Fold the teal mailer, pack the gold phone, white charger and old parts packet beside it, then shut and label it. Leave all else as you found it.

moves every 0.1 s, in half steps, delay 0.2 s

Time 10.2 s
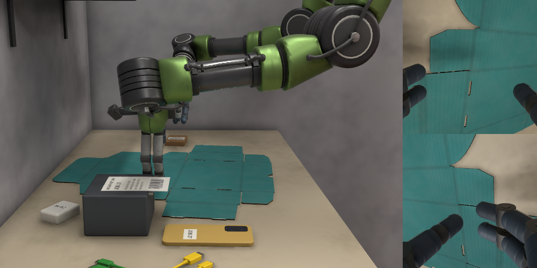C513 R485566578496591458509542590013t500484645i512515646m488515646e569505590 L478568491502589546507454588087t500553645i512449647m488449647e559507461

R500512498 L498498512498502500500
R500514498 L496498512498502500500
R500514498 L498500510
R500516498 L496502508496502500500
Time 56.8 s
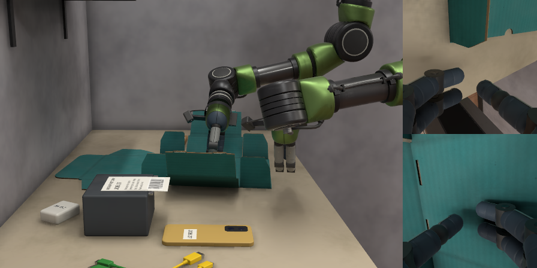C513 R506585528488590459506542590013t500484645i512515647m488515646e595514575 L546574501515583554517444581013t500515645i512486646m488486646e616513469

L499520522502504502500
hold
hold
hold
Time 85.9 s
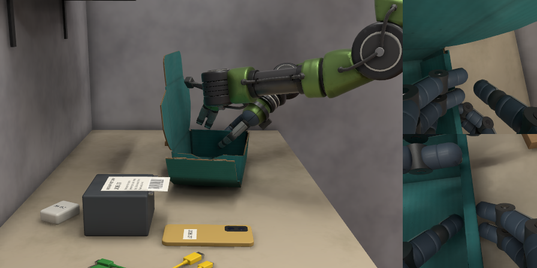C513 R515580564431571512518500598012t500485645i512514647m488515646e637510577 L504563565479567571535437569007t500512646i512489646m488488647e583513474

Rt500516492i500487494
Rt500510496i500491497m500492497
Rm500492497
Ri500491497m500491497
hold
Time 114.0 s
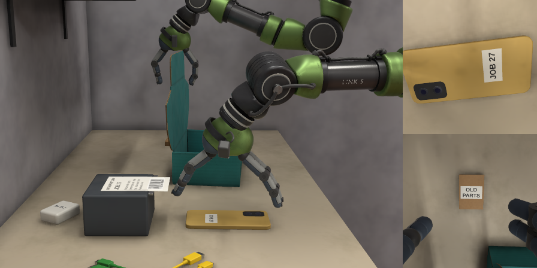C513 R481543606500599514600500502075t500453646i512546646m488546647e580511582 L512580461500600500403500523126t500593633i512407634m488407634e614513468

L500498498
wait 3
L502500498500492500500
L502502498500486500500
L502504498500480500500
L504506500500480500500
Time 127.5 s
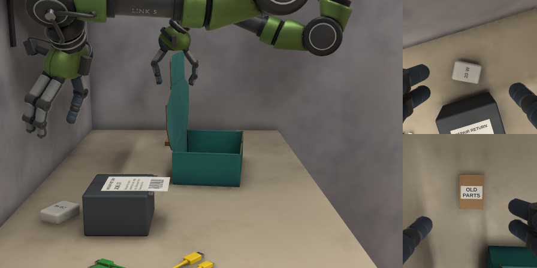C513 R481543606500599514600500502075t500453646i512546646m488546647e581511581 L435545464472595511537500593079t500548646i512452647m488453647e530486455

hold
hold
hold
L504496502
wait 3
R502500500
R502506500e496506500 L502506500e496504500
R502520500e496520500 L502520500e496516500
R502538500e496536500 L502536500e496534500
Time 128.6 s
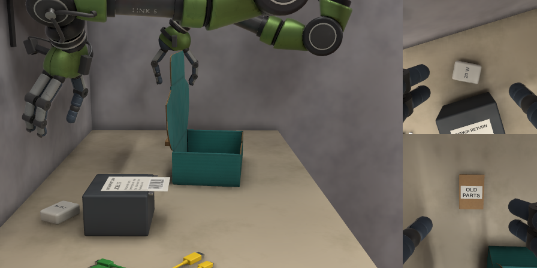C513 R481543606500599514600500502075t500453646i512546646m488546647e581511581 L435544464472595511537500593079t500548646i512452647m488453647e530486455

R502554500e498548500 L502552500e496544500
R502564500e500554500 L502564500e496550500
R502566500e500556500 L502566500e496552500
R502562500e498556500 L502560500e496552500
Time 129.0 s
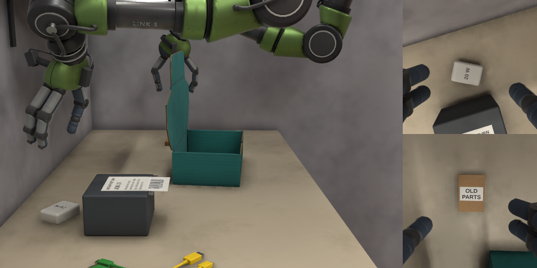C513 R481549605500599514600500502075t500453646i512546646m488546647e581515581 L435551464472595511537500593079t500548646i512452647m488453647e530490455

R502556500e498556500 L504554500e496554500
R502554500e498556500 L504554500e496552500
R502552502e496556500 L504552502e496552500
R502554502e496556500 L502554502e496552500
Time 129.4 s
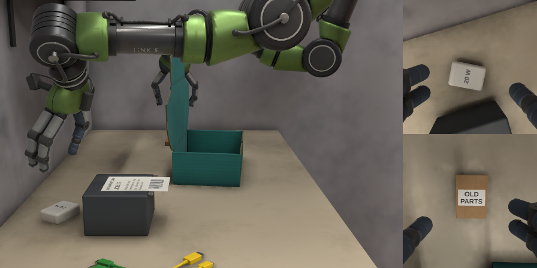C513 R481560605500599514600500502075t500453646i512546646m488546647e581525581 L435561464472595511537500593079t500548646i512452647m488453647e530499455

R502554502e496556500 L502554502e496552500
R502552500e496556500 L502550500e496552500
R502542500e494554502 L502540500e498552500
R502526500e494538502 L502524500e498536500
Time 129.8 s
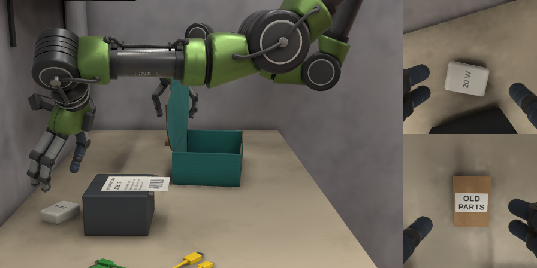C513 R481568606500599514600500502075t500453646i512546646m488546647e581534581 L435570464472595511537500593079t500548646i512452647m488453647e530509455

hold
hold
hold
hold
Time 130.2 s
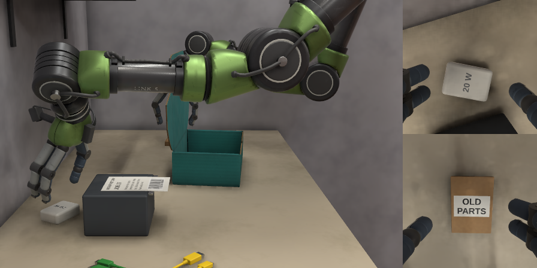C513 R481573606500599514600500502075t500453646i512546646m488546647e581541582 L435574464472595511537500593079t500548646i512452647m488453647e530516455

L504516500
L502532500500502502500
L502540500
L502538500
L504538500t500496500i500503500m500503500
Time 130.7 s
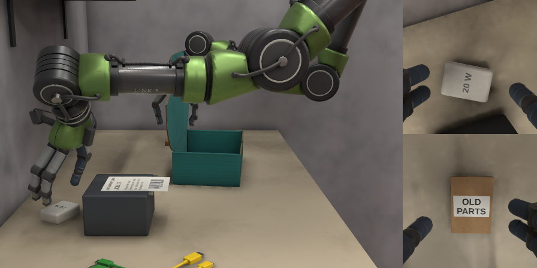C513 R481573606500599514600500502075t500453646i512546646m488546647e581541582 L435576464472595511537500593079t500548646i512452647m488453647e530516455

L504538500t500497500
L504532500t500497500
L502522500t500491500i500507500m500508500
Lt500498500i500502500m500502500
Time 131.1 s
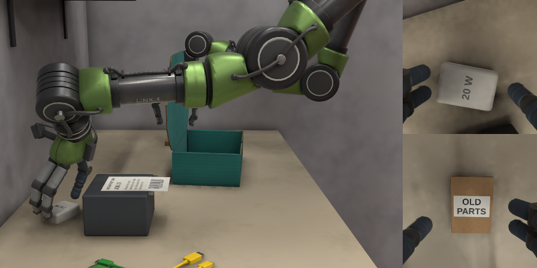C513 R481573606500599514600500502075t500453646i512546646m488546647e581541582 L435583464471595512538500593075t500546646i512454647m488455647e529515455

L502504502t500492500i500507500m500506500
Lt500503500i500499500m500498500
Lt500496500i500504500m500504500
Lt500495500i500505500m500505500
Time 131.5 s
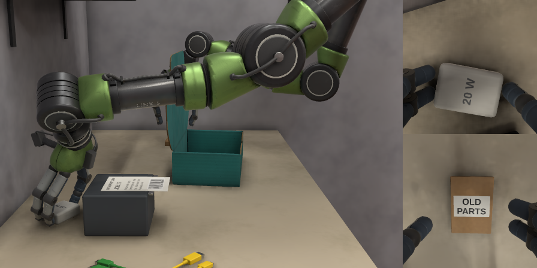C513 R481573606500599514600500502075t500453646i512546646m488546647e581541582 L435586464471595511538500593066t500541646i512458647m488459647e528514455

Lt500495500i500505500m500505500
Lt500499500i500505500m500505500
Lt500497500i500502500m500502500
Lt500490498i500507499m500507499
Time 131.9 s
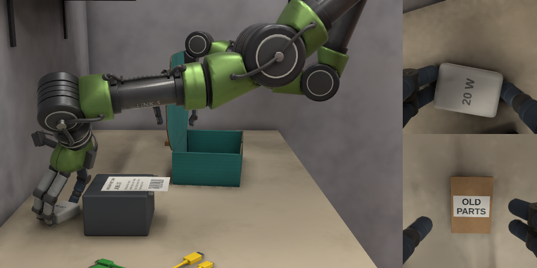C513 R481573606500599514600500502075t500453646i512546646m488546647e581541582 L435586464471595511538501593060t500538646i512462647m488460647e528514455

Lt500483496i500511498m500512499
Lt500482496i500513498m500514499
L504500500i500515497m500515498
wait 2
L504494500
L504484502
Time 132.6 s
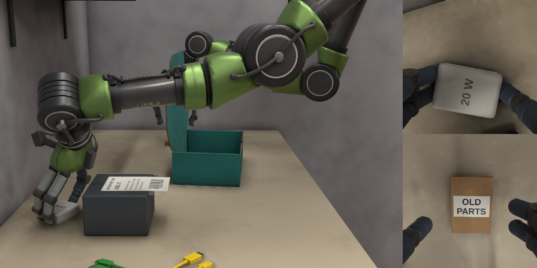C513 R481573606500599514600500502075t500453646i512546646m488546647e581541582 L435586464471595511538501593057t500535645i512462647m488460646e528514455

L504468502
L502452500
L502444500
L502442500
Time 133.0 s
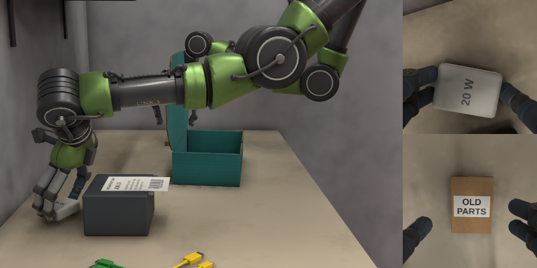C513 R481573606500599514600500502075t500453646i512546646m488546647e581541582 L435583464471595511538500593057t500535645i512462646m488460646e529515455

L504456500
hold
hold
hold
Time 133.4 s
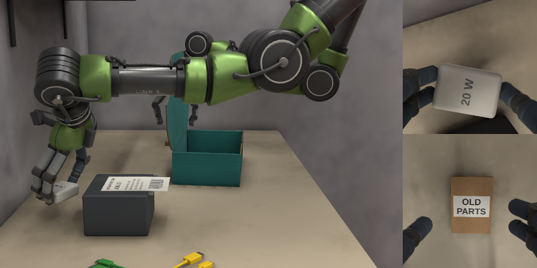C513 R481573606500599514600500502075t500453646i512546646m488546647e581541582 L435576464471595511538500593057t500535645i512462646m488460646e530516455

hold
R502524500
R502548502
R502556502
R502548502t500502500i500498500m500498500
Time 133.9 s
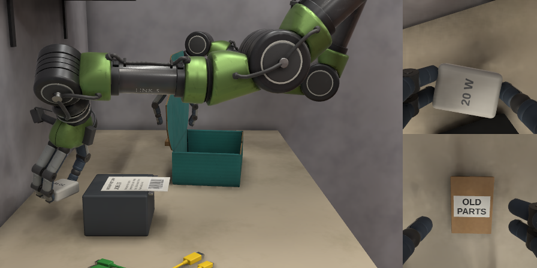C513 R481574606500599514600500502075t500453646i512546646m488546647e581541581 L435575464471595511538500593057t500535645i512462646m488460646e530516455

R502544500t500503500i500497500
R502542500i500497500m500497500
R502534500m500498500
R502522500t500505499i500495500m500495500
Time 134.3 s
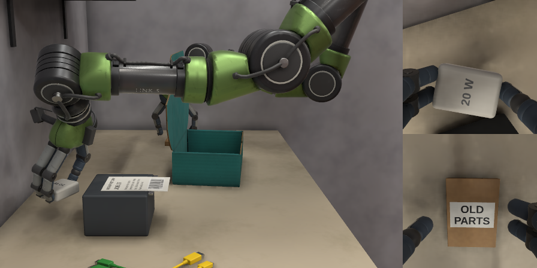C513 R481582606500599514600500502073t500455646i512544646m488545647e582541581 L435575464471595511538500593057t500535645i512462646m488460646e530516455

Rt500501500i500499500m500499500
Rt500505500i500496500m500496500
Rt500504500i500496500
Rt500505500i500495500m500488500
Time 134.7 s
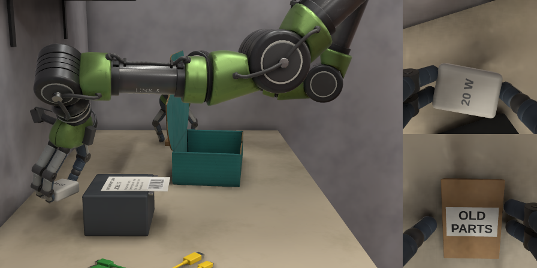C513 R481586606500599514600500502066t500458645i512541646m488543647e583541581 L435575464471595512538500593057t500535645i512462646m488460646e530516455

Rt500505500i500495500m500489500
Rt500505500i500495500m500489500
Rt500500499i500500501m500495500
Rt500499500i500501500m500495500
